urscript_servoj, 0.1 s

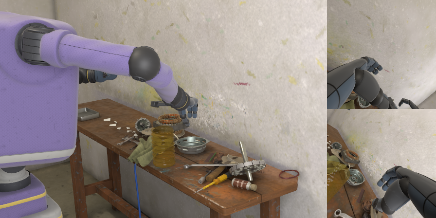R joints 87 56 -112 99 -2 -15 88, 582 -241 820, 32 18 -93, 80 47 37, 31, tips 16 17 105, 26 63 106, 7 63 106. L joints 13 20 -3 105 94 -43 24, 522 163 937, 7 -100 2, -100 -7 -3, 83, tips 17 11 104, 26 -92 107, 7 -92 107. Torso joints 294. Camera -434 -1761 1369, 50 83 -27, 85 -53 -6
servoj([1.5227, 0.9746, -1.9626, 1.7320, -0.0363, -0.2698, 1.5380]) # right
rq_move(161) # right
set_thumb([0.016, 0.017, 0.105]) # right
set_index([0.026, 0.063, 0.106]) # right
set_middle([0.007, 0.063, 0.106]) # right
servoj([0.2285, 0.3543, -0.0554, 1.8252, 1.6479, -0.7505, 0.4115]) # left
rq_move(0) # left
set_thumb([0.017, 0.011, 0.104]) # left
set_index([0.026, -0.092, 0.107]) # left
set_middle([0.007, -0.092, 0.107]) # left
set_torso([0.294])

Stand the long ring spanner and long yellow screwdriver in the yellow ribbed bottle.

servoj([1.6377, 0.8632, -2.0994, 1.6760, 0.0681, -0.3079, 1.4675]) # right
rq_move(160) # right
set_index([0.026, 0.064, 0.106]) # right
set_middle([0.007, 0.064, 0.106]) # right
servoj([0.2276, 0.3544, -0.0553, 1.8263, 1.6483, -0.7508, 0.4116]) # left
